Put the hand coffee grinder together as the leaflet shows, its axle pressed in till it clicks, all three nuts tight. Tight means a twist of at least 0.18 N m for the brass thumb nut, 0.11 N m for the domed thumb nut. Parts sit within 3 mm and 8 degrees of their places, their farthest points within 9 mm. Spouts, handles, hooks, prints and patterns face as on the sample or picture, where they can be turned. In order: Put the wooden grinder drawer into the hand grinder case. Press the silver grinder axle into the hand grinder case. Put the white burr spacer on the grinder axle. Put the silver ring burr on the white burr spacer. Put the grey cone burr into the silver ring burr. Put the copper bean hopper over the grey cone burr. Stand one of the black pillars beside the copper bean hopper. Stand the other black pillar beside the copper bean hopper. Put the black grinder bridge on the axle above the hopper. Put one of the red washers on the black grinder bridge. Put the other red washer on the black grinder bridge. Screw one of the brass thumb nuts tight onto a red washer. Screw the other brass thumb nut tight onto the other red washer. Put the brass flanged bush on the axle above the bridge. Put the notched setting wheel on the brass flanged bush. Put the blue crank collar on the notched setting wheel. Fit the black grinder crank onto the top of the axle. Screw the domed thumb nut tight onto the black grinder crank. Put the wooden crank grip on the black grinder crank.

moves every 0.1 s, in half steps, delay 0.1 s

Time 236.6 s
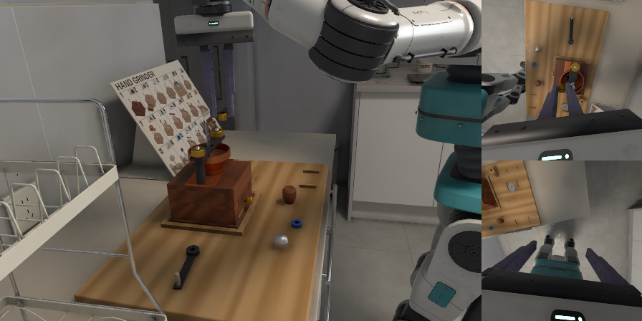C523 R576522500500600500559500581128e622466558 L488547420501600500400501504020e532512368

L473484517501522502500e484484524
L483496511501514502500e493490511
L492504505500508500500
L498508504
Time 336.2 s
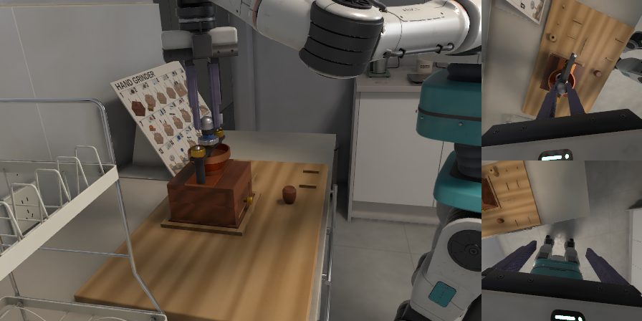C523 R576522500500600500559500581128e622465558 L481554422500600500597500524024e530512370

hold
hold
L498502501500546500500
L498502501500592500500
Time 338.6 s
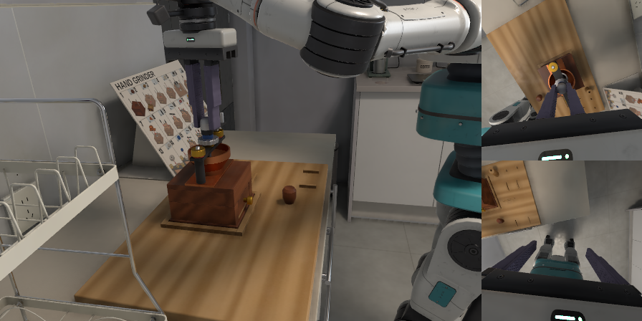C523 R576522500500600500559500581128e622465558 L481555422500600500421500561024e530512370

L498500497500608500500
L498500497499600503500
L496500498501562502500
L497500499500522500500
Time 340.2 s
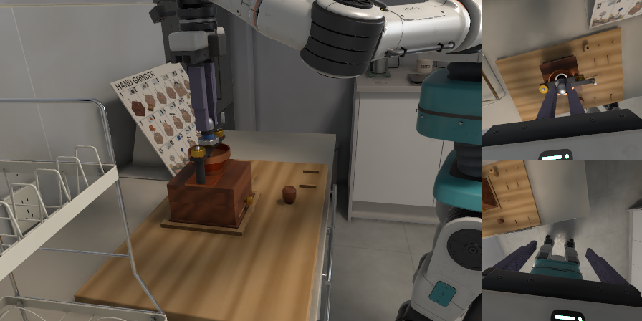C523 R576522500500600500559500581128e622465558 L481555422500600501540500592024e530512370

hold
hold
L501500497500504500510
hold
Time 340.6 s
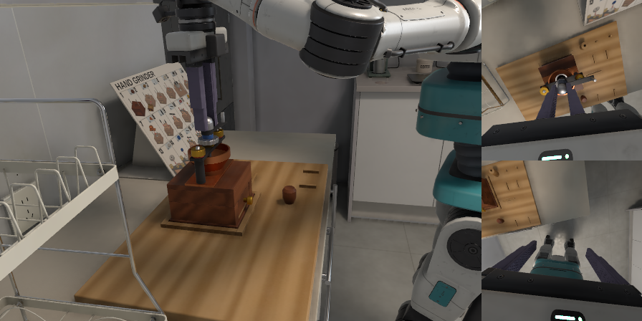C523 R576522500500600500559500581128e622465558 L481555422500600500545500589024e530512370

hold
L500500500500502500500
L501492502
L501480502
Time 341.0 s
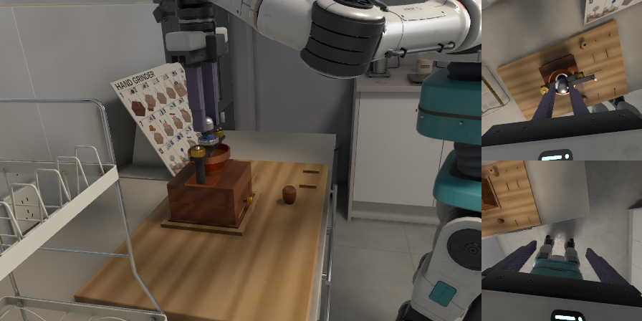C523 R576522500500600500559500581128e622465558 L481555421500600500546500589034e530512370

L506470501500500500511
L514464500
L531474504
L552494508
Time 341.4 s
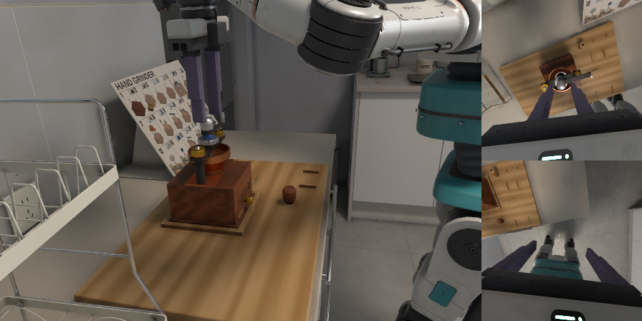C523 R576522500500600500559500581128e622465558 L483549422500600500546500589045e530511371

L564522507
L565548509
L564566507
L565576509
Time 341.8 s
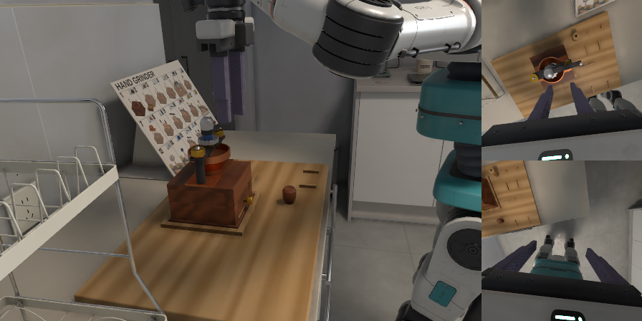C523 R576522500500600500559500581128e622465558 L495553423499600500546500589045e534512365

L566580511
L567582510
L564580507
L559574508
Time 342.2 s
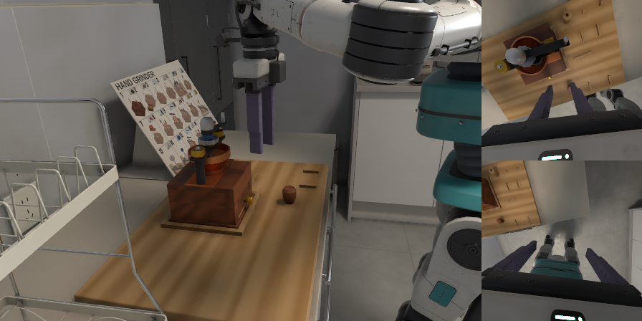C523 R576522500500600500559500581128e622465558 L510570425500600500546500589045e541512358

L549560507
L534542505
L517526501
L506516501
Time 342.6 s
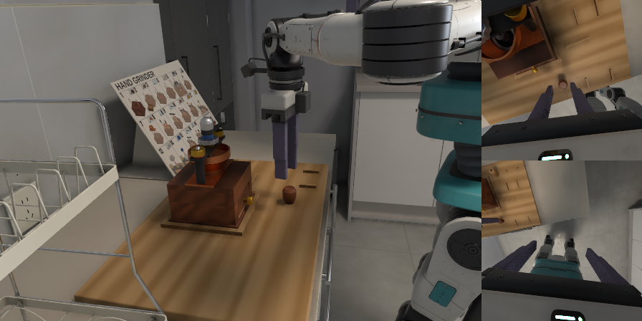C523 R576522500500600500559500581128e622465558 L520584427500600500546500589045e544513355

hold
L500502500
hold
hold
Re502510496 L500508500e500514500
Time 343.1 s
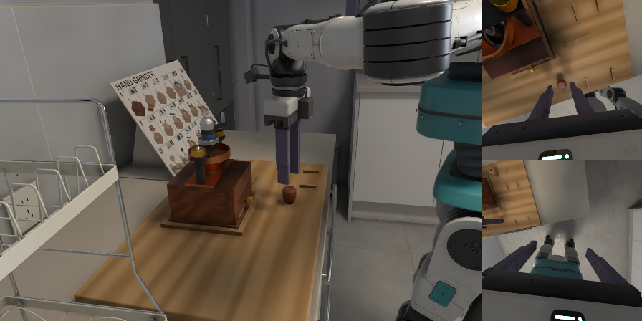C523 R576522500500600500559500581128e622465558 L521586427500600500546500589045e544513355

L500518500
L502532499
L502540499
L500536500
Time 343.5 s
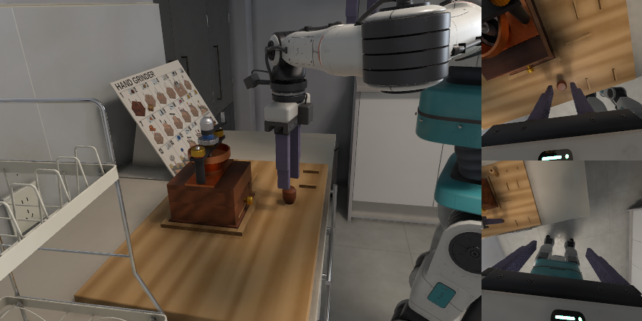C523 R576522500500600500559500581128e623466558 L521590427500600500546500589045e544515355

L500526500
L500518500
L500510500
L498504501
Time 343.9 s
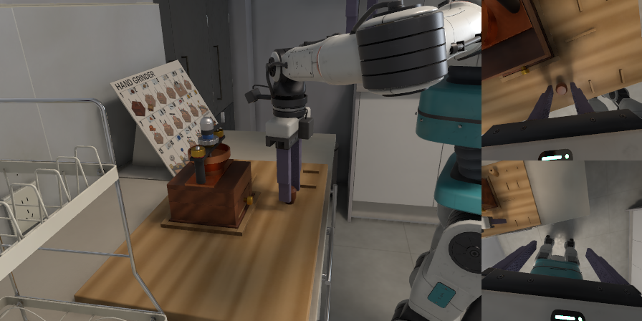C523 R576522500500600500559500581128e622466558 L521596427500600500546500589045e543516356

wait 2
L500500500500500500460
L500500500500500500460
L500500500500500500460
hold
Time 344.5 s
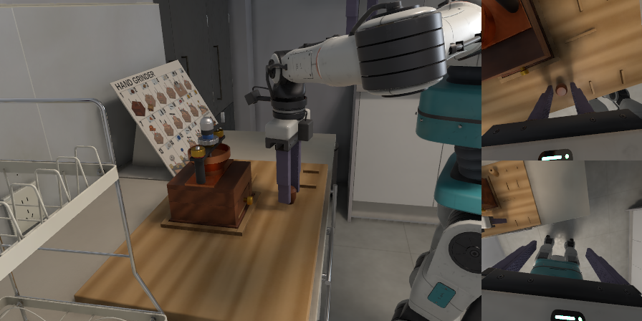C523 R576522500500600500559500581128e622466558 L521597427500600500546500589045e543516356

L500500500500500500460
L500500500500500500490
L500498500500500500490
L499488498500500500490
L496474500
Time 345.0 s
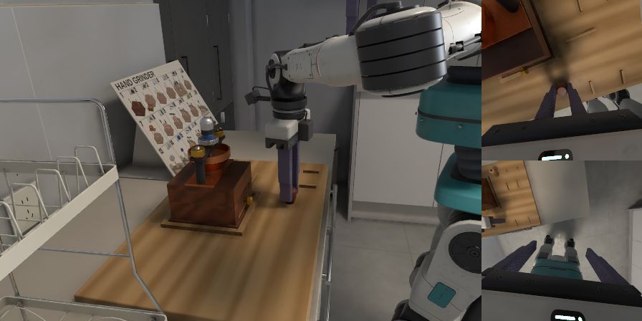C523 R576522500500600500559500581128e622466558 L521596427500600500546500589028e543516356

L482454509
L469436515
L458422517
L453416520
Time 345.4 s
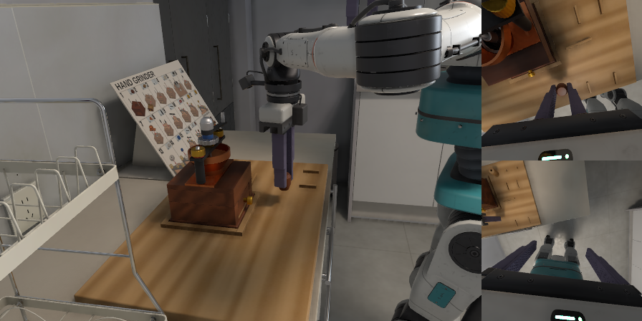C523 R576522500500600500559500581128e622466558 L517587428500600500546500589028e542515357

L452412521
L452412521
L453414520
L453414520e460488549
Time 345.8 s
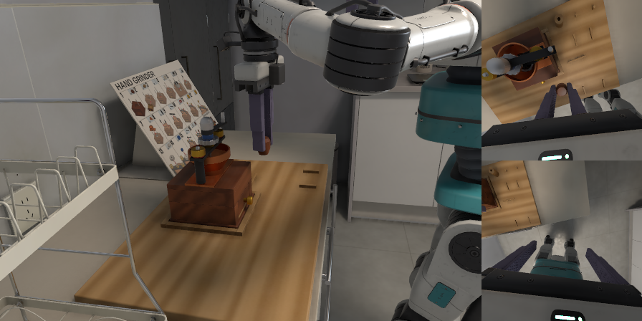C523 R576522500500600500559500581128e622466558 L507568433500600501546499589028e535516364

L451414519e460484553
Re500500500 L451418519e466474552
L457436518e475464544
L463454516e486458530
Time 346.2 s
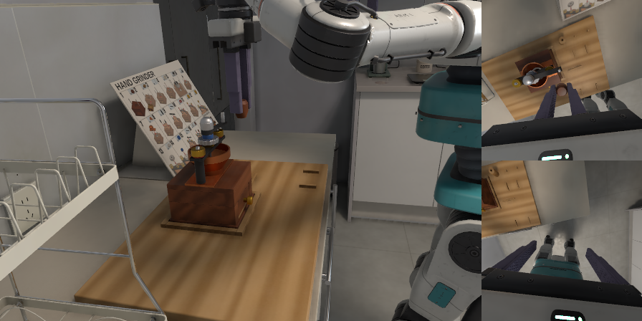C523 R576522500500600500559500581128e622466558 L498551436501600501546499589028e527513376

L474478511e491474520
L487496506e499486506
L496506500e502490499
L499506498e502496496
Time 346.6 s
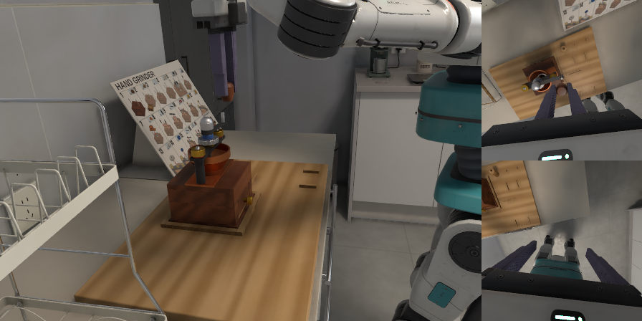C523 R576522500500600500559500581128e623466558 L491543440500600500546500589028e524507380

L500506500
hold
hold
hold
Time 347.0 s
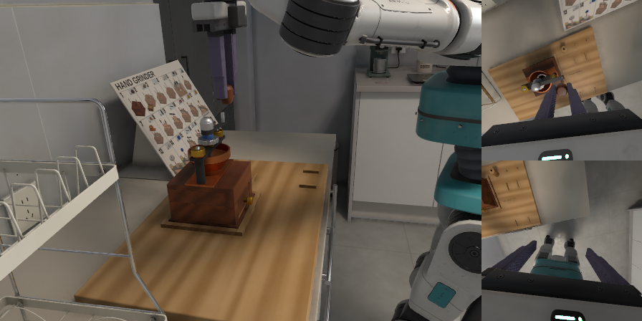C523 R576522500500600500559500581128e623466558 L491544439500600500546500589028e525506379

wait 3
L494504506
L489510509
L487512510
L489512509498500501500
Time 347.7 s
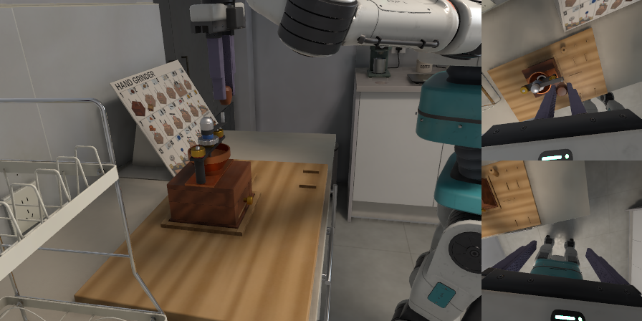C523 R576522500500600500559500581128e623466558 L489545440500600500546500589028e524506380

L494512506
L497512502
L499514498
L499516498
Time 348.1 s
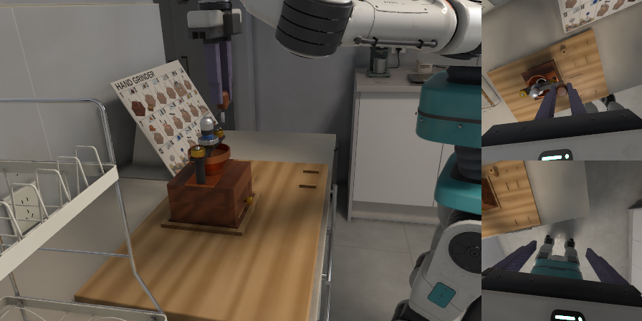C523 R576522500500600500559500581128e623466558 L488547442500600499546501589028e524507382

L500522500
L500526500
L501524497
L501516497
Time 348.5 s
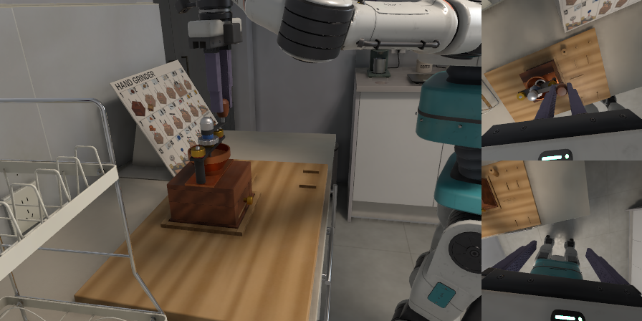C523 R576522500500600500559500581128e623466558 L488552442500600499546501589028e524509381

L500508500
hold
hold
hold
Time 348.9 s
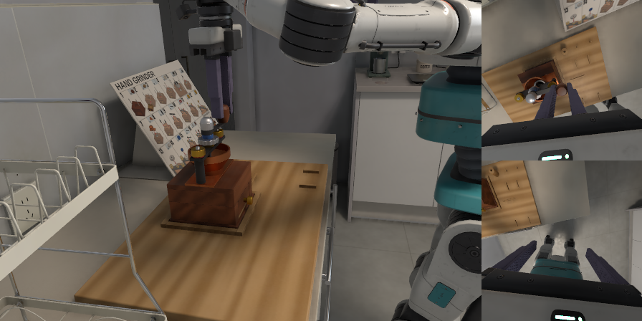C523 R576522500500600500559500581128e623466558 L488554441500600499546501589028e524509380

L496500500
L494498501
L492500503
L492500503
L496500500
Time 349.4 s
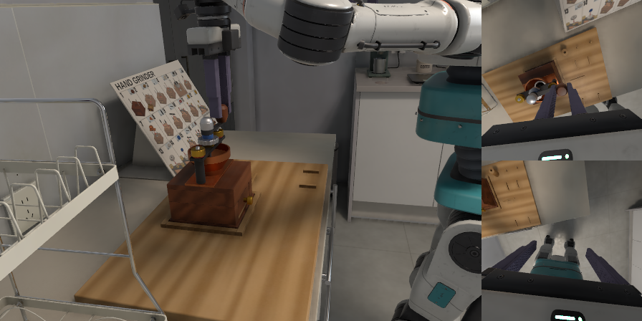C523 R576522500500600500559500581128e623466558 L487554442500600499546501589028e524509381

hold
hold
L500500500500500500512
hold
hold
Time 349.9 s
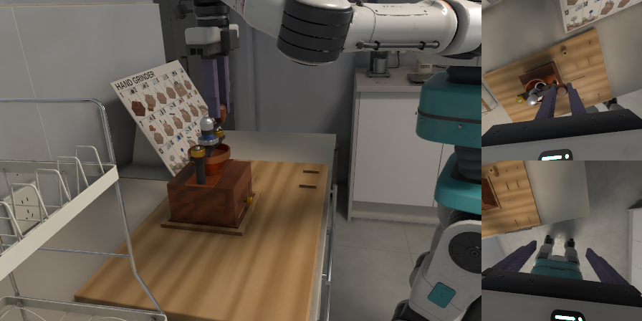C523 R576522500500600500559500581128e623466558 L486554442500600500546501589028e524509381

hold
hold
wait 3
L500492500
L500480500
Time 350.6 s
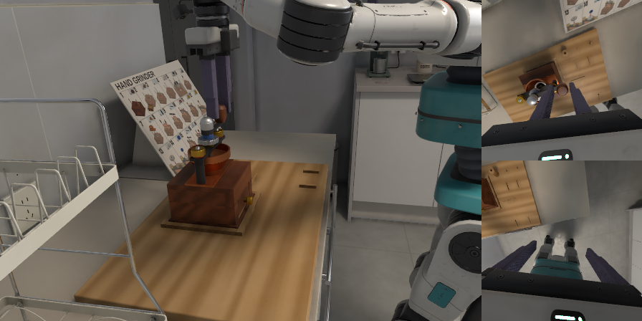C523 R576522500500600500559500581128e623466558 L486554442500600499546501589040e524509381

L503460498500500500540
L511440498e500474504
L527434495e507468493
L553442486e513476480
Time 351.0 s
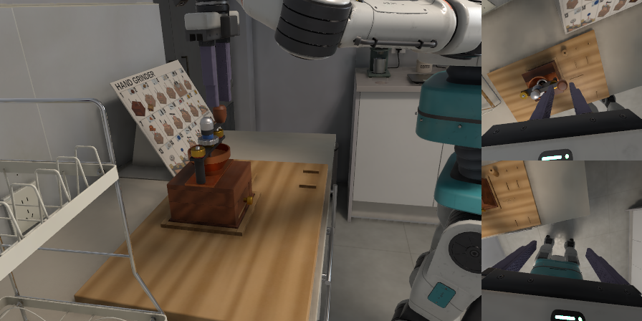C523 R576522500500600500559500581128e623466558 L487546442500600500546500589040e523506382

L570454480e520478468
L579460479e526472462
L569468483e526470467
L548478486e520480476
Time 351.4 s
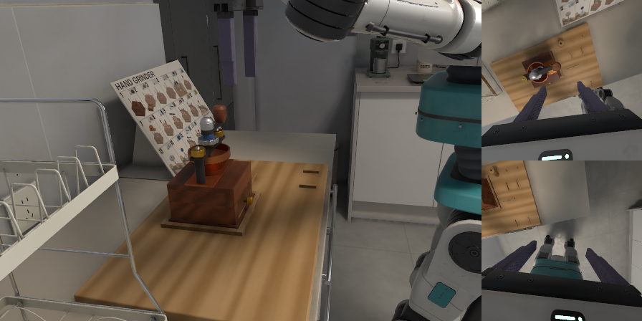C523 R576522500500600500559500581128e622466558 L501535438499600500546501589080e528500376

L526488493e510490489
L511496498
hold
L500502500
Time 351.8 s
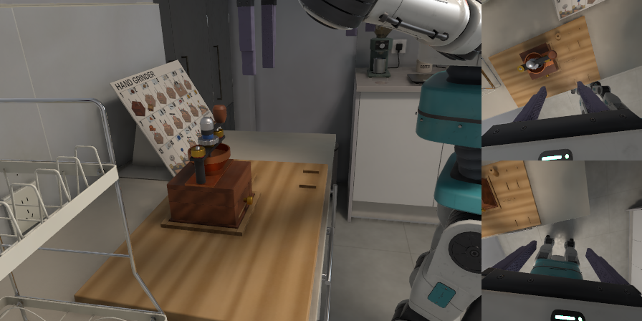C523 R576522500500600500559500581128e623466558 L508532436500600500546501589080e530497373

hold
hold
hold
hold
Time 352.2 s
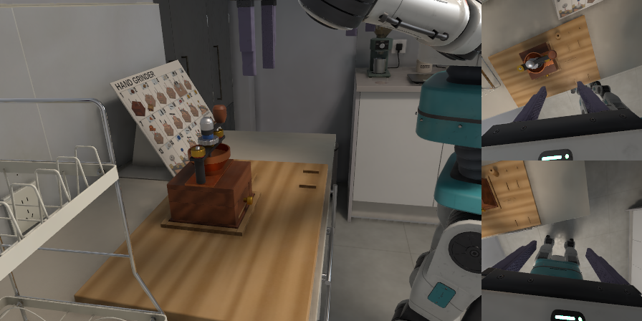C523 R576522500500600500559500581128e623466558 L508532436500600499546501589080e530497373

hold
hold
hold
hold
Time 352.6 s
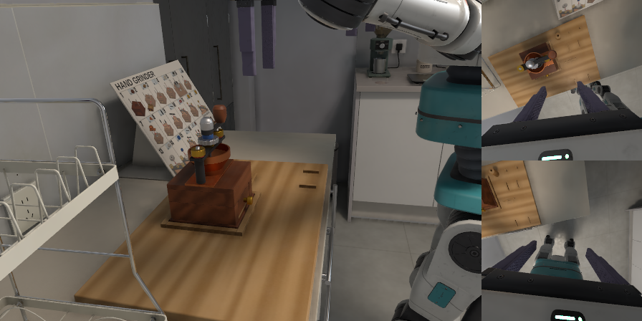C523 R576522500500600500559500581128e623466558 L508532436500600499546501589080e530497373

done
